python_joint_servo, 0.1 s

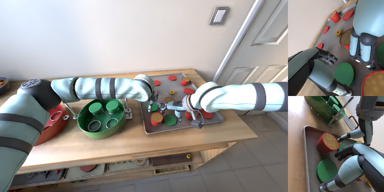R joints 109 70 -96 123 90 -43 40, 486 -90 31, 0 0 -100, 57 82 0, 72, tips 13 -3 105, 18 81 106, 4 81 106. L joints 99 42 -76 103 80 -83 93, 560 -10 30, 0 0 -100, -94 34 0, 72, tips 13 3 105, 18 -81 105, 3 -81 105. Torso joints 150. Base. Head 4 29. Camera 217 6 415, 72 6 -69, 7 -100 -2
right.servo_j([1.909, 1.227, -1.673, 2.141, 1.567, -0.742, 0.696])
right.gripper.move(0.072)
right.move_thumb(0.013, -0.003, 0.105)
right.move_index(0.018, 0.081, 0.106)
right.move_middle(0.004, 0.081, 0.106)
left.servo_j([1.734, 0.730, -1.328, 1.794, 1.403, -1.456, 1.625])
left.gripper.move(0.072)
left.move_thumb(0.013, 0.003, 0.105)
left.move_index(0.018, -0.081, 0.105)
left.move_middle(0.003, -0.081, 0.105)
torso.move(0.150)
base.move(0.000, 0.000, 0.000)
head.move(0.068, 0.504)

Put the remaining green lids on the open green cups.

right.servo_j([1.881, 1.220, -1.677, 2.142, 1.521, -0.730, 0.713])
right.gripper.move(0.063)
right.move_thumb(0.013, 0.002, 0.105)
right.move_index(0.018, 0.077, 0.106)
right.move_middle(0.004, 0.077, 0.106)
left.servo_j([1.713, 0.724, -1.336, 1.793, 1.373, -1.444, 1.627])
left.gripper.move(0.062)
left.move_thumb(0.013, -0.002, 0.105)
left.move_index(0.018, -0.076, 0.105)
left.move_middle(0.003, -0.076, 0.105)
head.move(0.068, 0.506)
